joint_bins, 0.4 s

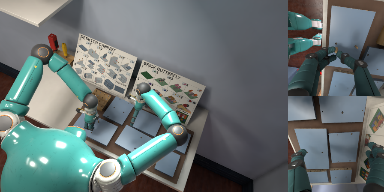R joints 95 59 -80 97 -85 82 -122, 493 -172 144, 0 1 -100, 100 0 0, 126, tips 0 -84 140, 12 85 140, -12 84 140. L joints 123 38 -109 123 -78 53 104, 309 28 111, -5 0 -100, 100 8 -5, 0, tips 0 9 145, 12 -9 147, -12 -5 146. Torso joints 470. Base. Camera -193 -351 1284, 58 14 -80, 41 -90 13

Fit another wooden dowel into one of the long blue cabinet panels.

128 128 128 128 128 128 128 255 128 126 127 128 129 127 128 129 127 121 119 124 126 115 123 124 0 128 128 128 128 128 128 128 128 128 128 128 128 128
